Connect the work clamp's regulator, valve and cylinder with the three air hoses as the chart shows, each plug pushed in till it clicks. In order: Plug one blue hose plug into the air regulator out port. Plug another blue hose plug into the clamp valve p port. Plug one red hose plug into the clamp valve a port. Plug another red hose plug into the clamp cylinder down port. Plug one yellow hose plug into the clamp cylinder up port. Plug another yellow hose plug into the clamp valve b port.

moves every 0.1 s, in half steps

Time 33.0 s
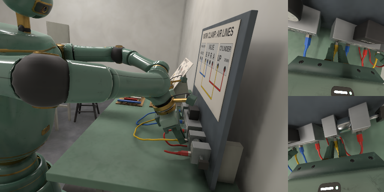C518 R539583377550586508486517402014e461524323 L546582424545586477485482403014e472524488

R523500497 L522498498
hold
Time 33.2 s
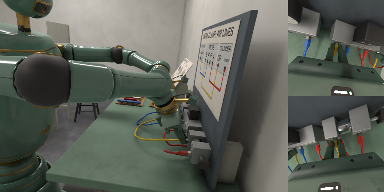C518 R540583377550586508486517402014e461524323 L547582424545586477485482403014e472525487

hold
R508500498 L508498498
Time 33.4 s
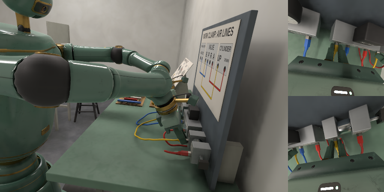C518 R540583377550586508486517402014e461524323 L547582424545586477485482403014e472525487

R503500499 L503498499
R498500499 L500498500
